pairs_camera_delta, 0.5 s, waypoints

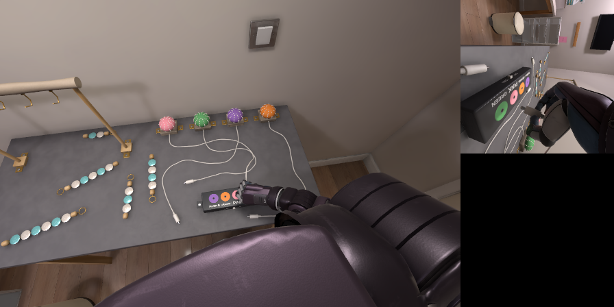R 47 105 672, -26 -34 90, -95 23 -19, 3, tips 15 26 90, 15 47 92, 5 37 56, -8 35 50, -18 34 45. Base. Head -24 62. Camera 1532, 0 -48 -88

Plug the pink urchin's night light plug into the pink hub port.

position x=-28 y=+9 z=+9 rotation rx=+10.1 ry=-2.9 rz=+0.1 grip=-3 thumb thumb_x=+1 thumb_y=+2 thumb_z=+0 index index_x=+0 index_y=-2 index_z=-1 middle middle_x=+0 middle_y=+0 middle_z=+0 ring ring_x=-1 ring_y=+0 ring_z=-2 little little_x=+0 little_y=+1 little_z=-1 | base forward=+0 left=+0 turn_left=+0.0 | head pan=+0.0 tilt=-0.3
